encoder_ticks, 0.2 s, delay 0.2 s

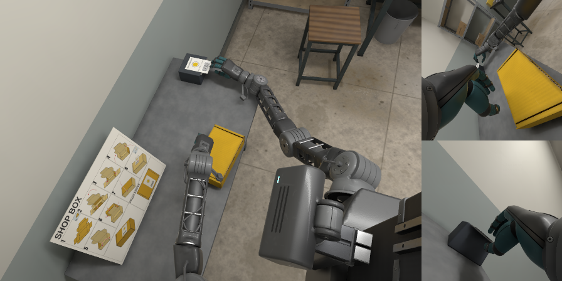R joints 30 27 47 44 106 -43 -117, 636 -716 876, 86 -24 -45, 47 0 88, 25, tips 15 27 124, 21 67 126, 4 67 125, -12 68 121. L joints 85 -6 -91 71 73 -44 -17, 531 -265 953, 40 -6 -91, 3 100 -5, 35, tips 15 -22 124, 21 -72 125, 4 -72 125, -13 -72 122. Torso joints 299. Base. Camera 261 132 1973, 22 -40 -89, -94 -34 -8
2393,2354,2580,2554,3250,1556,718,25,15,27,124,21,67,126,4,67,125,-12,68,121,3019,1985,1014,2857,2879,1552,1860,35,15,-22,124,21,-72,125,4,-72,125,-13,-72,122,299,0,0,2048

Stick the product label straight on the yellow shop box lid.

2474,2376,2576,2440,3252,1549,646,24,15,28,124,21,66,126,4,67,125,-12,68,121,3019,1985,1014,2858,2879,1552,1860,35,15,-22,124,21,-72,125,4,-71,125,-13,-72,122,299,0,0,2048
